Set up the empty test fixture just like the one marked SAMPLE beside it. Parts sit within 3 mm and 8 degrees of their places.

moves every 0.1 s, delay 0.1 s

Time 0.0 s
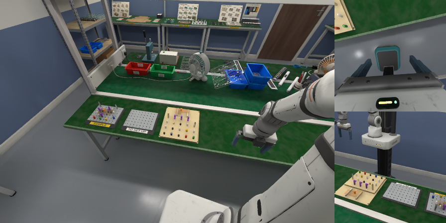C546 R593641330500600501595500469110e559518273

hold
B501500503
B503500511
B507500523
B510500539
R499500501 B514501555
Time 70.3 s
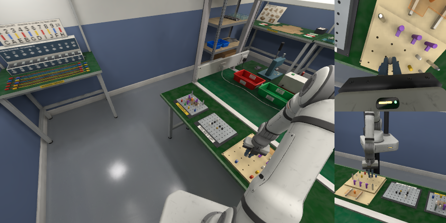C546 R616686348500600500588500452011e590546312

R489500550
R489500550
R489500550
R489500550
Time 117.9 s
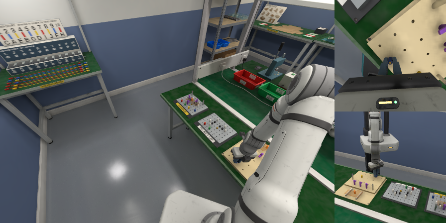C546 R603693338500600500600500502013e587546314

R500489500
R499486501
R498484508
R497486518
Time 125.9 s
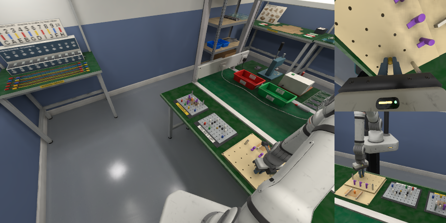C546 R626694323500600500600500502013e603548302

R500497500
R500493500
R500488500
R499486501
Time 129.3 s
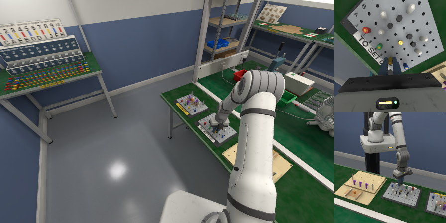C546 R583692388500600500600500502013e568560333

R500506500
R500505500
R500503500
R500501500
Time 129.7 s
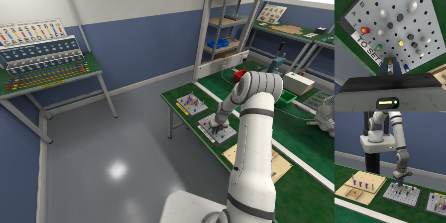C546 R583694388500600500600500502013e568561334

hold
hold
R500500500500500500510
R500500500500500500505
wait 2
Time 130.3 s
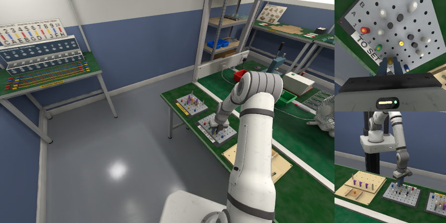C546 R583694388500600500600500502021e568561334

hold
R500500500
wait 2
R500497500
R500493500
R500487499
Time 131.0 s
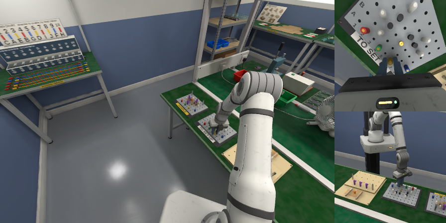C546 R583693388500600500600500502018e568560334

R500483499
R502480499
R506479498
R515480494
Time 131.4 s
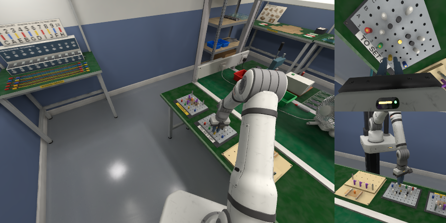C546 R583686388500600500600500502018e568556330

R525482491
R535488487
R541493485500500500505
R545497483
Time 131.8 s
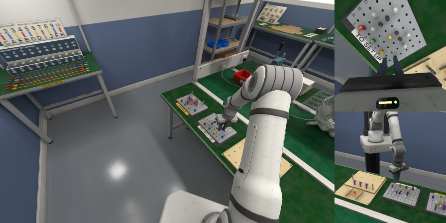C546 R594680384500600500600500502018e574552325

R546499483
R546500483
R545500483
R545500483
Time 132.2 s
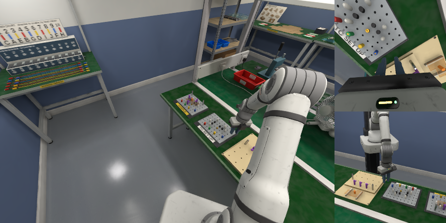C546 R612680377500600500600500502023e585553321

R545500483
R546500483
R546499483
R546500483
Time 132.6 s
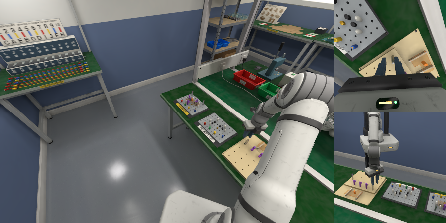C546 R631680370500600500600500502023e594555317

R545502483
R544505483
R542507484
R535510487
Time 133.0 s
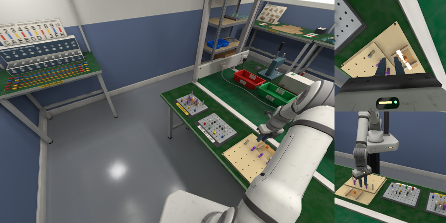C546 R649681364500600500600500502023e604560313

R527511490500500500500
R515511495
R507509497
R501506500
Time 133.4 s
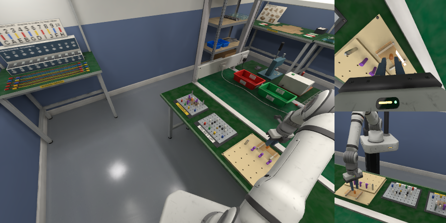C546 R658686360499600500600501502023e609564313

R500503500
R500501500
hold
R500500500
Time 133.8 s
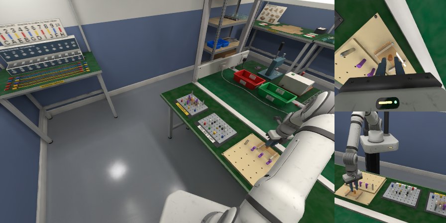C546 R659687360500600500600500502023e609565313

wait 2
R500502500
R500505500
R500509500
R500510499
R500508499
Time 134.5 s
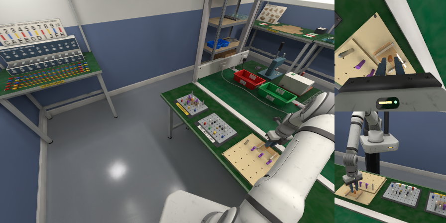C546 R659689360500600500600500502023e610567314

R500505500
hold
hold
R500500500500500500484
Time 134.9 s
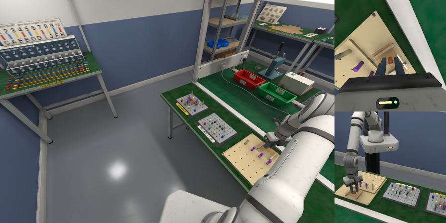C546 R659691360500600500600500502023e611568314

hold
hold
hold
hold
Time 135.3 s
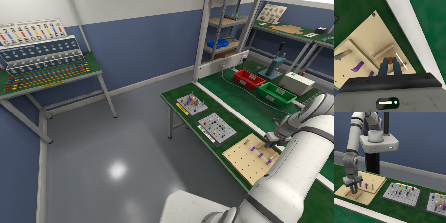C546 R659691360500600500600500502013e611568314

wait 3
R500496500
R500493500
R498487501
R494483504
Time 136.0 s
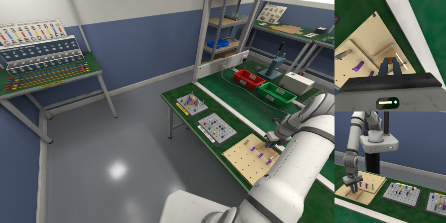C546 R659690360500600500600500502013e610566314

R485478511
R475477517
R465477524
R458480529
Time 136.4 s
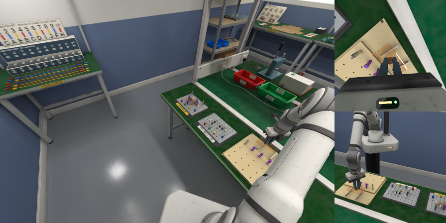C546 R651681365500600500600500502013e603560315

R454484532
R454490532
R454495532
R454498533
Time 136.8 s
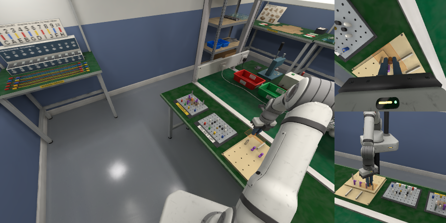C546 R633676378500600500600500502013e592557321

R454499533
R454500532500500500500
R454502532
R455504532
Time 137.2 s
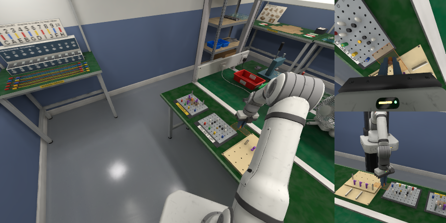C546 R615676391500600500600500502013e582559328

R455507532
R458510530
R464513525
R474514518
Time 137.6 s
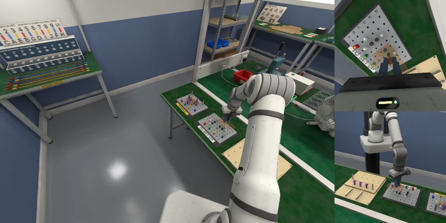C546 R597679403500600499600500502013e573564335

R485513511
R493510505
R498506501
R500503499
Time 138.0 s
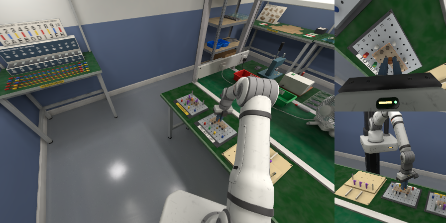C546 R591684408500600500600500502013e571568337

hold
hold
R500500500
hold
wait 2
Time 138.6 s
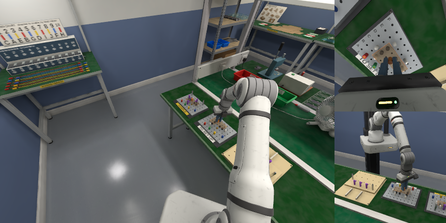C546 R591685408500600500600500502013e571568338

R500500500
R500502500
R500504500
R500505500
R500504500
R500504500
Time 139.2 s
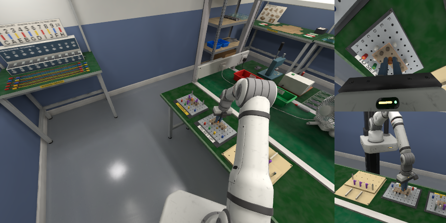C546 R591686408500600500600500502013e571570338

R500505500
R500505500
R500505500
R500504500
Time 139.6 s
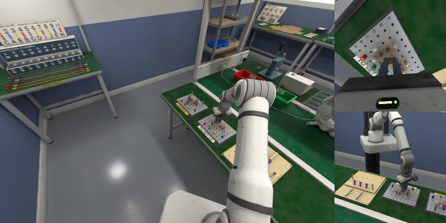C546 R591688408500600500600500502013e572571339

hold
hold
R500501500500501500510
R500501500500501500505
hold
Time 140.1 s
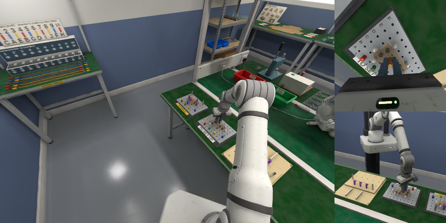C546 R591689408500600500600500501014e572571339

hold
hold
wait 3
R500497499
R500493499
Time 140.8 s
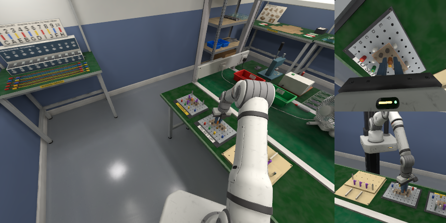C546 R591689408500600500600500501018e572571339

R500488500
R500484500
R500482500
R501482498
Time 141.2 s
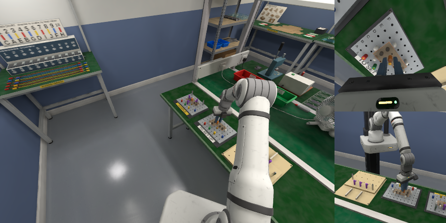C546 R591684408500600500600500501018e571568337

R505486493
R512489486
R521494476
R528497467500499500503
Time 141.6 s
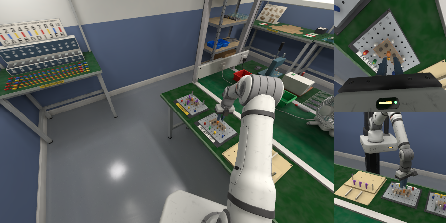C546 R595679404500600500600500501018e573562333

R534500460
R537500457
R537500456
R537499456
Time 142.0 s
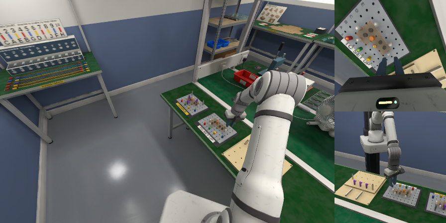C546 R608679388500600500600500502021e582556325

R537499456
R537500456
R537502457
R535505459
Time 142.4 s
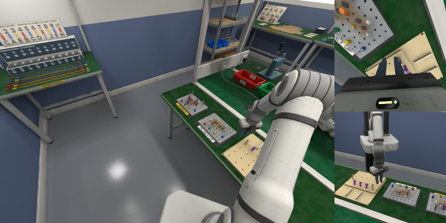C546 R623679371500600500600500502021e590551317

R529507466
R521509474
R512509486
R505509494
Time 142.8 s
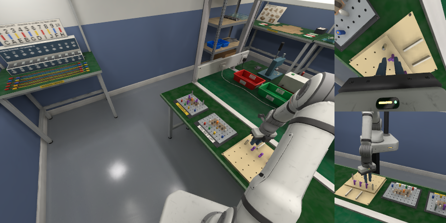C546 R634682358500600500600500502021e597552312

R502506498
R500504499
hold
hold
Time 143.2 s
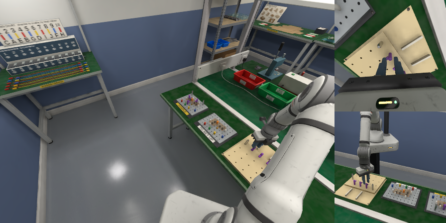C546 R635684357500600500600500502021e597553313

hold
hold
R500502500
R500505500
R500508500
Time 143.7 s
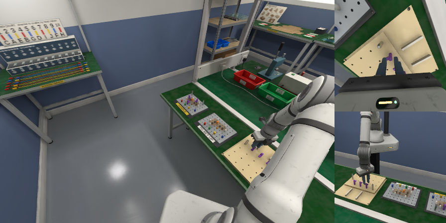C546 R635685357500600500600500502021e598553313

R500509500
R500508500
R500505500
R500502500
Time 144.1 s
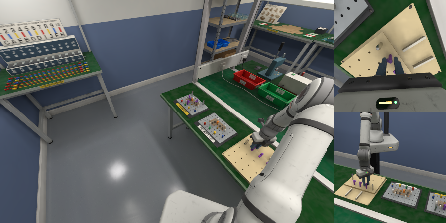C546 R635688357500600500600500502021e599555314

hold
R500500500500500500479
hold
hold
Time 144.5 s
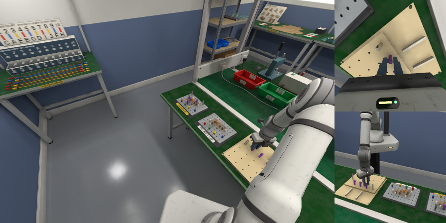C546 R635689357500600500600500502012e599556314

hold
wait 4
R500497500
R500493500
R500487500
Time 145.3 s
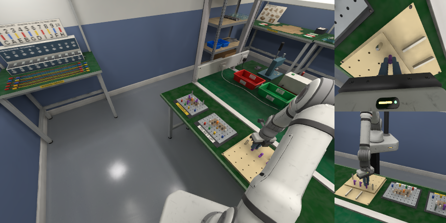C546 R635688357500600500600500502011e598555314

R499482500
R498476502
R496471505
R491469514
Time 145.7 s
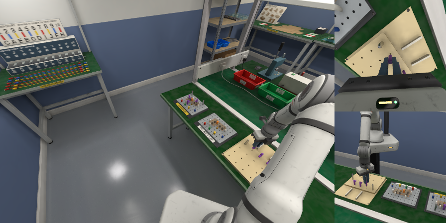C546 R634680358500600500600500502011e595550311

R485468524
R478470535
R474472541
R471478544
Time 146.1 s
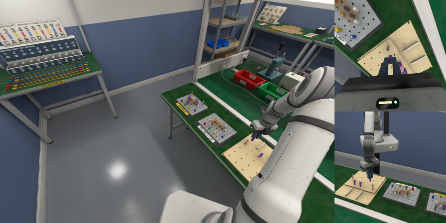C546 R628668368500600500600500502011e587546313

R471486545
R471498545
R471509545
R471519545
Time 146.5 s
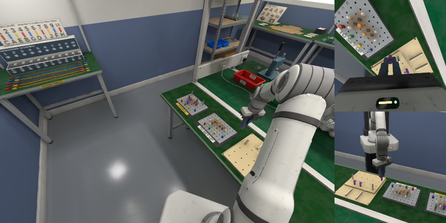C546 R616664386500600500600500502011e581551322

R472525544
R475528538
R480529531
R487527519
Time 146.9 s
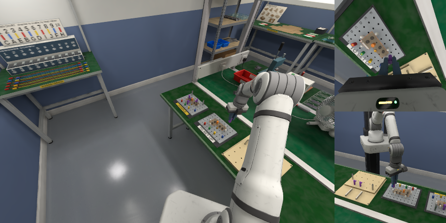C546 R605674403500600499600500502011e577564333

R493525510
R497519503
R500514501
R501508500
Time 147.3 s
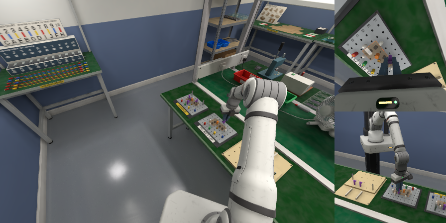C546 R602683407500600500600500502011e577570336

R500504500
R500501500
hold
hold
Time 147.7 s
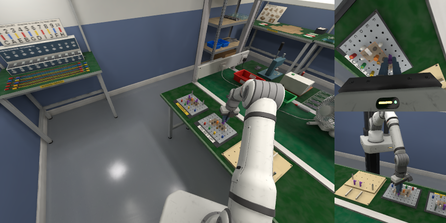C546 R602685407500600500600500502011e577571337

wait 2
R499500499
R498501499
R498501499
R498501499
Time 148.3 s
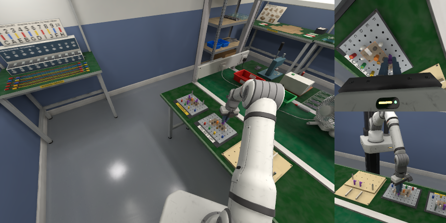C546 R602685407500600500600500502011e577570337

R499501499
R500502500
R500503500
R500504500
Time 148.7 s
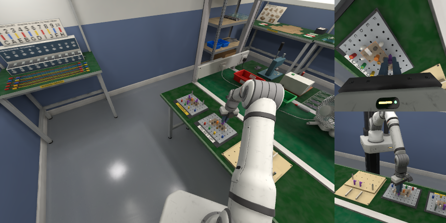C546 R602686407500600500600500502011e577571337

R500505500
R500505500
R500505500
R500504499
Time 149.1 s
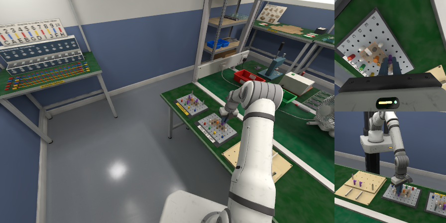C546 R602688407500600500600500502011e577572338

hold
hold
R500500500
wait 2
R500500500500500500510
R500500500500500500505
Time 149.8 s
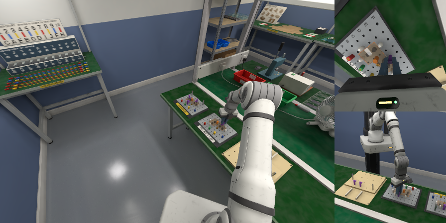C546 R602689407500600500600500502011e577572338

hold
hold
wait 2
R500497500
R500494500
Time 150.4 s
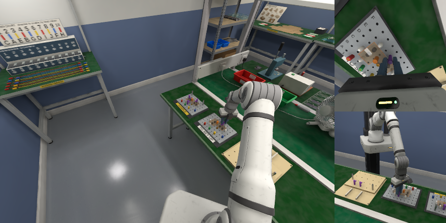C546 R602689407500600500600500502016e577572338

R500489500
R500485499
R502484497
R504485494500499500500
